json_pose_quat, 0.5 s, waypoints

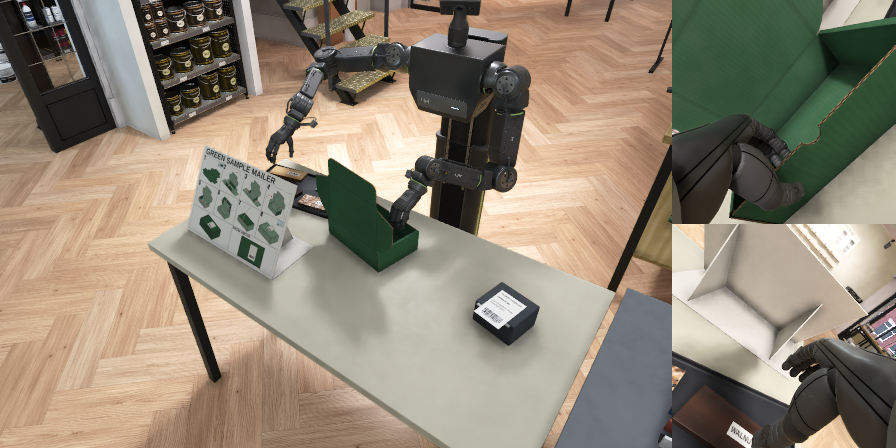R 519 -413 147, 16 -2 -99, 98 -11 16, 70, tips 12 -2 104, 17 81 105, 3 81 105, -11 81 103, -23 80 90. L 500 86 61, 16 8 -98, -96 26 -13, 24, tips 12 -20 104, 18 -57 105, 3 -58 105, -11 -59 102, -23 -61 92. Base. Camera 1535 723 1023, -59 -52 -62, -63 77 -5
{"right": {"position": [0.519, -0.413, 0.147], "rotation": [0.059, 0.744, 0.663, 0.052], "gripper": 0.070, "thumb": [0.012, -0.002, 0.104], "index": [0.017, 0.081, 0.105], "middle": [0.003, 0.081, 0.105], "ring": [-0.011, 0.081, 0.103], "little": [-0.023, 0.080, 0.090]}, "left": {"position": [0.500, 0.086, 0.061], "rotation": [0.086, -0.610, 0.787, -0.019], "gripper": 0.024, "thumb": [0.012, -0.020, 0.104], "index": [0.018, -0.057, 0.105], "middle": [0.003, -0.058, 0.105], "ring": [-0.011, -0.059, 0.102], "little": [-0.023, -0.061, 0.092]}, "base": [0.000, 0.000, 0.000]}

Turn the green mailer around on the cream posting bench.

{"right": {"position": [0.519, -0.414, 0.147], "ring": [-0.011, 0.081, 0.102], "little": [-0.023, 0.082, 0.089]}, "left": {"position": [0.503, 0.102, 0.061], "rotation": [0.087, -0.592, 0.801, -0.025], "gripper": 0.025, "index": [0.018, -0.058, 0.105], "middle": [0.003, -0.057, 0.105], "little": [-0.023, -0.061, 0.091]}}
